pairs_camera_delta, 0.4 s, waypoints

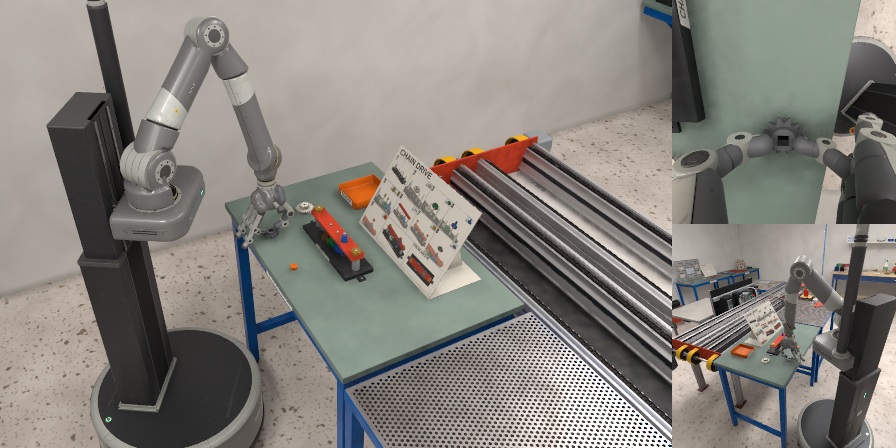R -214 20 2185, 1 80 60, -89 28 -37, 24, tips 0 -25 158, 30 102 174, 0 22 161, -30 102 174. Base. Camera 1352, 0 -80 -60

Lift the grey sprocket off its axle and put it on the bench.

position x=-5 y=+4 z=+5 rotation rx=+0.1 ry=-0.3 rz=+0.4 grip=-15 thumb thumb_x=+0 thumb_y=+3 thumb_z=-2 index index_x=+0 index_y=+3 index_z=-2 middle middle_x=+0 middle_y=-5 middle_z=-3 ring ring_x=+0 ring_y=+3 ring_z=-2 | base forward=+0 left=+0 turn_left=+0.0
